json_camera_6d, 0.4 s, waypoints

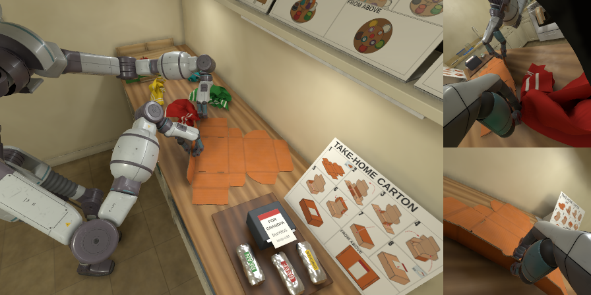R -126 16 1033, 11 71 69, 99 -5 -10, 0, tips 23 48 152, 31 65 154, 6 66 152. L -100 -184 1286, -1 72 69, 0 -69 72, 0, tips 24 -59 145, 29 -77 153, 6 -75 151. Base. Camera 1659, 2 -71 -70
{"right": {"position": [-0.126, 0.016, 1.033], "rotation": [0.042, -0.699, 0.714, 0.993, -0.047, -0.104], "gripper": 0.000, "thumb": [0.023, 0.048, 0.152], "index": [0.031, 0.065, 0.154], "middle": [0.006, 0.066, 0.152]}, "left": {"position": [-0.100, -0.184, 1.286], "rotation": [-1.000, -0.006, -0.004, 0.001, -0.694, 0.720], "gripper": 0.000, "thumb": [0.024, -0.059, 0.145], "index": [0.029, -0.077, 0.153], "middle": [0.006, -0.075, 0.151]}, "base": [0.000, 0.000, 0.000]}

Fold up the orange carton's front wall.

{"right": {"position": [-0.124, 0.018, 1.034], "rotation": [0.044, -0.697, 0.715, 0.994, -0.043, -0.103], "gripper": 0.000, "thumb": [0.022, 0.071, 0.143], "index": [0.030, 0.053, 0.149], "middle": [0.006, 0.058, 0.148]}, "left": {"position": [-0.100, -0.186, 1.297], "rotation": [-1.000, -0.007, -0.005, 0.002, -0.704, 0.710], "gripper": 0.000, "thumb": [0.024, -0.066, 0.144], "index": [0.030, -0.059, 0.148], "middle": [0.006, -0.068, 0.151]}, "base": [0.000, 0.000, 0.000]}
